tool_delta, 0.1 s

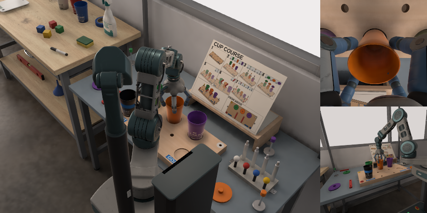R 68 1119 1238, 5 100 2, 5 -2 100, 85, tips 0 -51 157, 51 0 158, 0 53 158, -53 0 158. Base. Camera 1226, 0 68 74, 100 0 0

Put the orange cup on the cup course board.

R500500500500500500514t500490501i510500500m500509500r491500500 B500500500
